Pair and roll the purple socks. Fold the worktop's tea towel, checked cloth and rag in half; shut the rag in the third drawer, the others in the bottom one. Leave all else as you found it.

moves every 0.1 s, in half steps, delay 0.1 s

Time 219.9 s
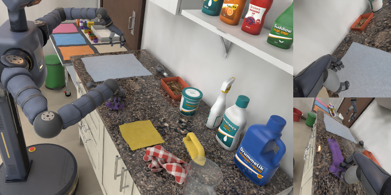C534 R478686500502600509515490598000t516541623i523556626m505555626r487548622l472550609e431645404 L467662634500600500400500494045t515483624i521424625m504423625r487423622l472422609e368630659

hold
R500498502496498501500
hold
R500498498500500500500l500499500
R500500500498500500500
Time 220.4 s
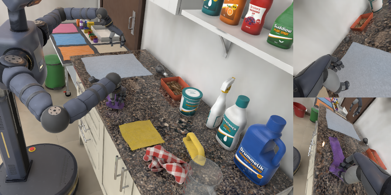C534 R478685500500600500515500599000t516541623i523556626m505555626r487548622l472550609e436642409 L467662634500600500400500495045t515483624i521424625m504423625r487423622l472422609e368629659

R501498506487500501500
R502496511479498503500
R503494513472498504500
R501496513472500504500
R501496513472500504500
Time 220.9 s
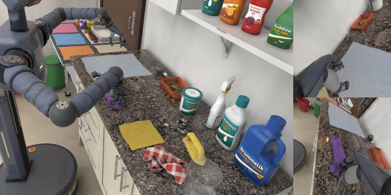C534 R479684502498598482514518597000t516541623i523556626m505555626r487548622l472549609e443639416 L467662634500600500400500494045t515483624i521424625m504423625r487423622l472422609e368629659

R502498511472498504500
R502500511472498504500
R501502513472498504500
R501502515474498504500
R501500513475500502500r500499500
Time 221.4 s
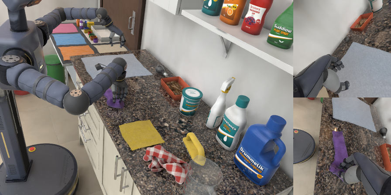C534 R479684504495592460512540591000t516541623i523556626m505555626r487548622l472549609e450635427 L467662634500600500400500494045t515483624i521424625m504423625r487423622l472422609e368629659

R501502513473500502500e525476553
R501502513472498504500
R501502513472498504500t504531484
R501504513473498502500
R501504513473498502500
